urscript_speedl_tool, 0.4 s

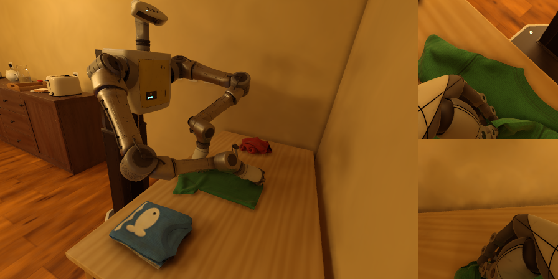R 267 512 785, 32 69 65, 90 0 -44, 0, tips 19 50 131, 26 60 135, 6 58 135, -11 54 131. L 1 520 875, 29 74 60, 44 -66 61, 0, tips 18 -47 132, 26 -62 136, 7 -60 135, -11 -55 131. Base. Camera 1313, 3 39 92, 100 -8 0

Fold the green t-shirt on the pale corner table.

speedl(in_tool([0.000, 0.018, 0.000, 0.00, 0.00, 0.00]), a=5) # right
rq_move(231) # right
set_thumb([-0.011, -0.084, 0.034]) # right
set_index([0.006, 0.051, 0.020]) # right
set_middle([0.003, 0.031, 0.011]) # right
set_ring([0.000, 0.019, -0.001]) # right
speedl(in_tool([0.003, -0.001, -0.004, 0.00, 0.00, 0.00]), a=5) # left
rq_move(231) # left
set_thumb([-0.010, 0.083, 0.034]) # left
set_index([0.006, -0.051, 0.018]) # left
set_middle([0.002, -0.030, 0.011]) # left
set_ring([0.000, -0.022, 0.000]) # left
set_base([0.000, 0.000, 0.000])
